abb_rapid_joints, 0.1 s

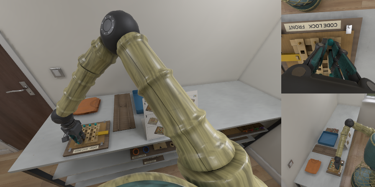R joints 129 -16 49 102 -46 -41 106, 545 274 898, 0 0 -100, 41 91 0, 14. Torso joints 637. Base. Camera 134 -23 1500, 77 -21 -60, -27 -96 0
MoveAbsJ [128.5,-15.7,48.7,101.6,-46.0,-41.4,105.8], vmax, fine, tool0;
g_MoveTo 14.4;
Set_torso [636.8];
Set_base [0.0,0.0,0.0];

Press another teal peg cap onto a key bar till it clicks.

MoveAbsJ [128.7,-15.6,48.8,101.6,-45.9,-41.6,105.8], vmax, fine, tool0;
g_MoveTo 0.5;
